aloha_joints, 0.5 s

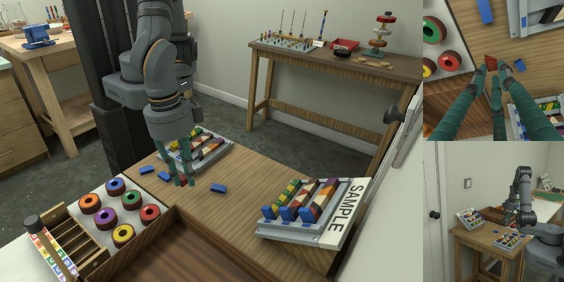R joints -18 69 26 111 1 45 -101, 473 -209 72, 16 3 -99, -48 88 -5, 26. Torso joints 732. Base. Camera 829 -522 531, -52 61 -59, 76 64 -1
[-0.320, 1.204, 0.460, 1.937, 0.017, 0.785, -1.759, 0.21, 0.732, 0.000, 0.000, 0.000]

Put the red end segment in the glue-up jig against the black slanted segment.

[-0.581, 1.340, 0.345, 2.113, -0.205, 0.642, -0.531, 0.18, 0.732, 0.000, 0.000, 0.000]
